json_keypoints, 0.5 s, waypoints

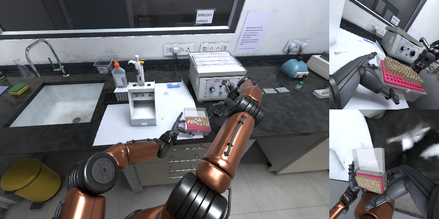R 180 -614 82, 33 94 -6, 4 -7 -100, 65, tips 14 -13 102, 13 91 103, 5 40 72, -9 36 70. L 236 -505 32, -58 -79 -21, -80 60 0, 81, tips 5 13 101, 22 -121 81, 3 -129 86, -11 -91 100. Camera 33 -63 613, 46 -54 -70, -76 -65 0
{"right": {"points": [140.9, -726.8, 88.7, 178.5, -610.5, 124.4, 181.5, -616.7, 39.2], "thumb": [14.2, -13.0, 102.3], "index": [13.4, 90.6, 103.3], "middle": [4.7, 39.6, 72.1], "ring": [-9.1, 36.2, 70.2]}, "left": {"points": [305.4, -410.4, 57.3, 195.2, -474.7, 32.1, 275.9, -534.7, 32.6], "thumb": [5.2, 13.1, 101.0], "index": [22.3, -121.4, 80.6], "middle": [3.2, -128.5, 85.8], "ring": [-11.1, -90.6, 100.3]}}

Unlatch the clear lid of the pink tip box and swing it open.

{"right": {"points": [140.9, -726.9, 88.6, 178.5, -610.7, 122.4, 181.4, -616.6, 41.0], "thumb": [12.5, -11.0, 103.1], "index": [13.3, 89.6, 104.1], "middle": [5.0, 36.7, 62.0], "ring": [-8.2, 33.2, 56.2]}, "left": {"points": [305.4, -410.4, 57.2, 195.1, -474.6, 32.1, 275.8, -534.6, 32.4], "thumb": [4.2, 21.1, 97.1], "index": [22.3, -122.1, 79.1], "middle": [3.2, -127.9, 86.6], "ring": [-12.1, -95.6, 98.3]}}
